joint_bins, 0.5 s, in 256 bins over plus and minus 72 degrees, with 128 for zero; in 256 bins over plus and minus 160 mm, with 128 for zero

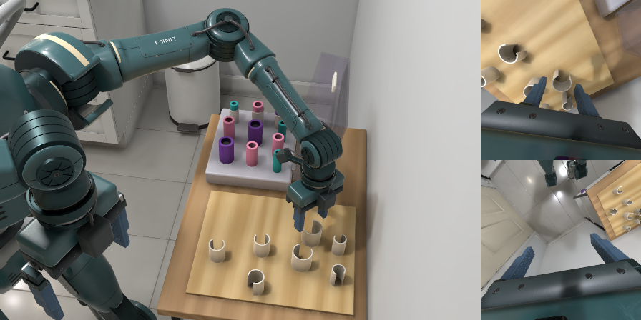R joints 141 26 -109 89 -45 97 -122, 404 -103 442, 0 0 -100, 0 100 0, 110. L joints 96 57 -115 83 96 -71 0, 497 385 79, -1 0 -100, 41 91 0, 54. Torso joints 403. Base. Camera 765 -342 1040, -36 59 -72, 86 52 0

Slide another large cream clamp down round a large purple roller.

128 128 128 128 128 128 128 255 126 127 128 126 128 130 127 125 128 128 128 128
